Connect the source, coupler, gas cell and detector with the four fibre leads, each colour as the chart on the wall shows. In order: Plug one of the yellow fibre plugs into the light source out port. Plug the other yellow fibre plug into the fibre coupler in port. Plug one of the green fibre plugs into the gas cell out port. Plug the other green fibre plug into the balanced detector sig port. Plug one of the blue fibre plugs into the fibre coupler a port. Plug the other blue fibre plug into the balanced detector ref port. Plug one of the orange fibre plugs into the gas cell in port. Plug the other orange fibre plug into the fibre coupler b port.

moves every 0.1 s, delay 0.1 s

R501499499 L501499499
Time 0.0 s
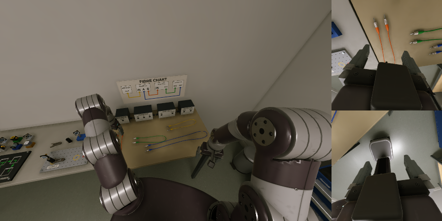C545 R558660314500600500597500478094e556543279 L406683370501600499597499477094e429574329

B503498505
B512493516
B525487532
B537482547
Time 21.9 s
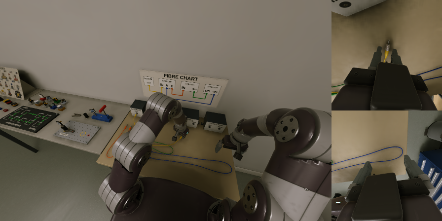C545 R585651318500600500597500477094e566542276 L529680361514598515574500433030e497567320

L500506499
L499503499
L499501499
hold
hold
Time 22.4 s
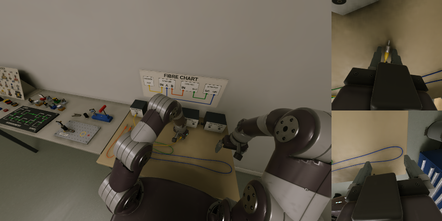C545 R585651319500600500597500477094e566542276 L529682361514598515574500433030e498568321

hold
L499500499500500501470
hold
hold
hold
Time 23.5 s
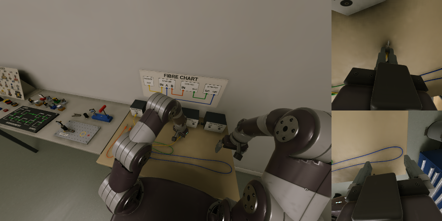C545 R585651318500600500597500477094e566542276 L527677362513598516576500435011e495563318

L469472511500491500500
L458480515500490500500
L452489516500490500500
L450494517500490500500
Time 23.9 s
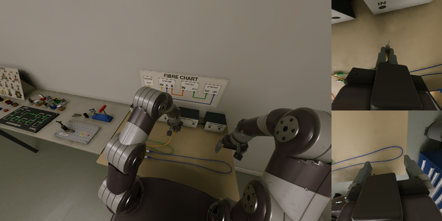C545 R585651319500600500597500477094e566543277 L514666368512598518584500446011e484557317

L449496517500490501500
L449496517501490501500
L450497516501491501500
L450497516500491501500
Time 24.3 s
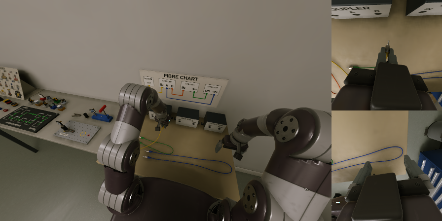C545 R585651318500600500597500477094e566542276 L493665375509598519591500458011e474556320

L450497517500491501500
L453499518500491501500
L464506520501492501500
L477512522501493501500
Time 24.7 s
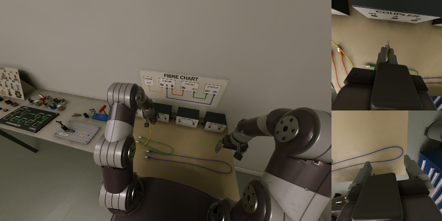C545 R585651319500600500597500477094e566542276 L473664382507598520596500470011e465558324

L489515521
L497515517500497500500
L501511511
L502507507501499500500
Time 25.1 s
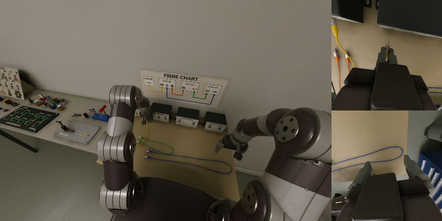C545 R585651318500600500597500477094e566542276 L469671390505598520597500476011e464565330

hold
hold
hold
hold
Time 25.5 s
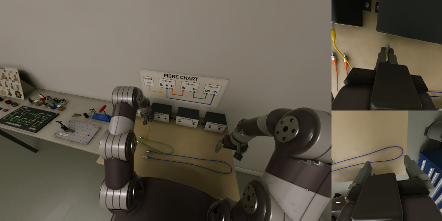C545 R585651318500600500597500477094e566542276 L470672392505598521597500477011e465566331

L500500500
hold
L500499499
hold
hold
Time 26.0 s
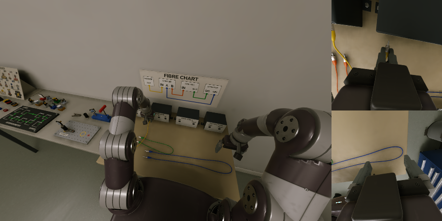C545 R585651318500600500597500477094e566542276 L470672392505598521597500477011e465566331

hold
L502499503
L504498506499500500500
L504498506
L503499505
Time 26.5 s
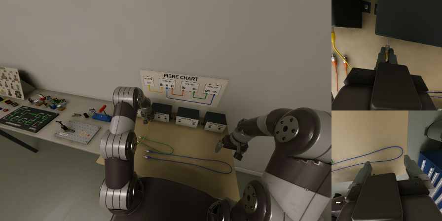C545 R585651318500600500597500477094e566542276 L471672394505598520597500477011e465567332

L501499505
L501498505
L501499505
L501500504
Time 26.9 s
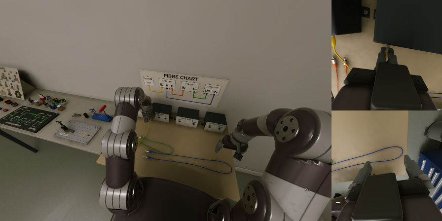C545 R585651318500600500597500477094e566542276 L471672396505598519597500477011e466569334

L501499503
L501498502
hold
hold
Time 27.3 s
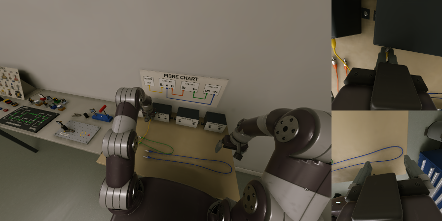C545 R585651319500600500597500477094e566542277 L472672397504598519597500477011e466569334

L502499508502500500500
L504499514
L504499515
L504499516503500499500
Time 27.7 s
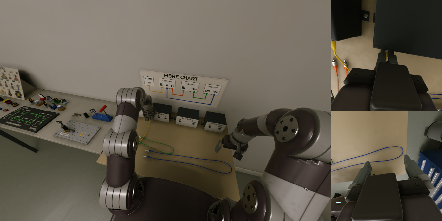C545 R585651319500600500597500477094e566543278 L472672399504598518597500477011e467571337

L503499514
L503499513
hold
hold
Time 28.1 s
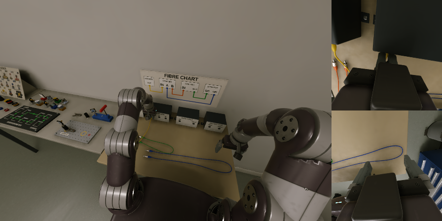C545 R585651319500600500597500477094e567543278 L473672401504598518597500477011e467572338

L501499506503500500500
L500498500502500500500
L500498498
hold
hold
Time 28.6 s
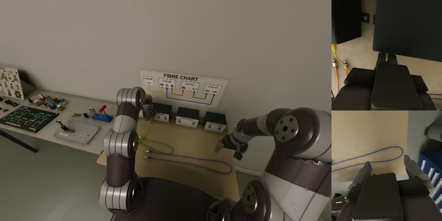C545 R585651318500600500597500477094e566543276 L472672398504598519597500477011e466570335

hold
R507493497 L500498499501500500519
R514487496 L500496498
R519482494 L499488495500498500500
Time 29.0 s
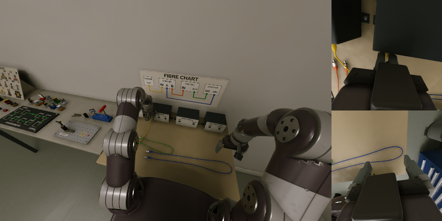C545 R587649318500600500597500477094e567542274 L472672399504598519597500477030e466570334

R521480494 L498480491500493500500
R519482495 L497478487500482500500
R515487495 L496481483500471499500
R508493497 L495487481500465499500
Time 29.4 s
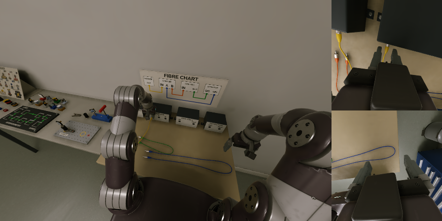C545 R594642316500600500597500477094e568540271 L471665395501598520600500495030e467563329

L494493480500462500500
L494497478500461500500
L494499476500461499500
L493501471500461499500
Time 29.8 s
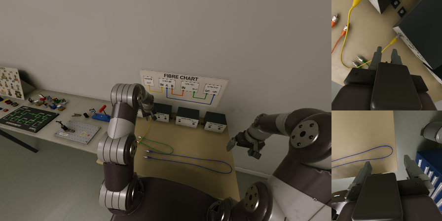C545 R596641316500600500597500477094e568540271 L469662386490598518587500549030e468558324

L492502466500462500500
L492503460500464500500
L492505458500468500500
Re500501501 L492508460500476500500e500492492
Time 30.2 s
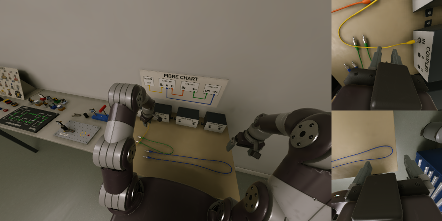C545 R596641316500600500597500477094e568540271 L466663372482598511550499587030e469555318

L493510467499484500500
L495510475499491500500
L497508484500495500500
L499504491
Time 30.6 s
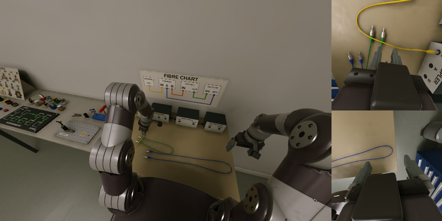C545 R596641316500600500597500477094e568541271 L463668359480598507531500595030e469554317

hold
hold
hold
hold
L500507498
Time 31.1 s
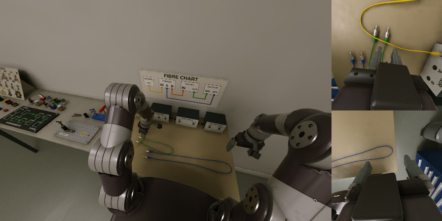C545 R596641316500600500597500477094e568541271 L463668358480598507530500595030e469554316

L501516496
L502521496
L502522495499501499500
L502519497
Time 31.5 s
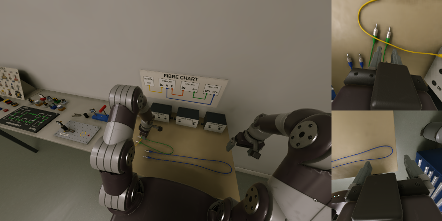C545 R596641316500600500597500477094e568541271 L464677356480598506530500595030e470558321

L501516498
L500511499
L499507499
L494503501
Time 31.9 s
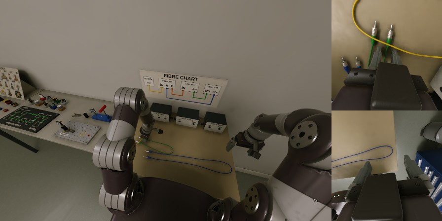C545 R596641316500600500597500477094e568541271 L464682356481598506531500595030e470562324

L488501502
L484500504
R499499500 L484501504
L484501505
